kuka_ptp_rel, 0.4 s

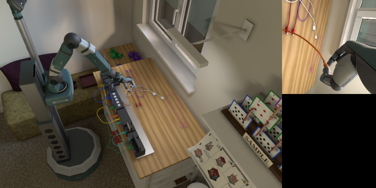R joints 11 24 125 -21 -70, 598 -130 1083, 38 -65 -66, 77 61 -16, 2, tips 20 33 108, 19 54 109, 6 45 63. Torso joints 758. Base. Camera 282 -1234 2351, 21 63 -75, 96 -28 4

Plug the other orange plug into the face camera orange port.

PTP_REL {A1 -0.47, A2 -17.55, A3 7.87, A4 22.71, A5 -5.05}
GRIP(0.0)
